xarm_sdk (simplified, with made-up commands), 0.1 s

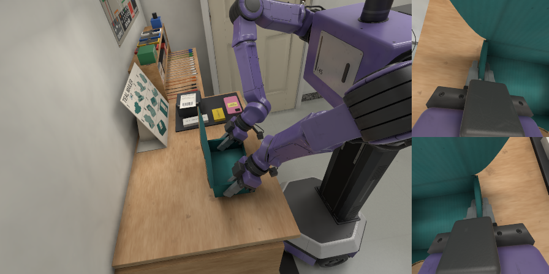R 501 -31 29, 69 -6 -72, -5 -100 4, 13. L 517 179 28, 68 -1 -73, -6 -100 -4, 14. Base. Camera 552 579 642, 0 -74 -67, -98 13 -15
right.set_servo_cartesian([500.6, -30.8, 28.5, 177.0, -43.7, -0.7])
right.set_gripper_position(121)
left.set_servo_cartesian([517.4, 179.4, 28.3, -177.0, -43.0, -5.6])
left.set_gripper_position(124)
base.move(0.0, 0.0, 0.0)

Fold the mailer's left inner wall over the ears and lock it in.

right.set_servo_cartesian([502.6, -29.7, 21.2, 174.6, -44.8, 1.6])
right.set_gripper_position(45)
left.set_servo_cartesian([520.5, 183.0, 33.9, -174.3, -44.6, -6.7])
left.set_gripper_position(67)
base.move(-0.1, 0.0, 0.0)
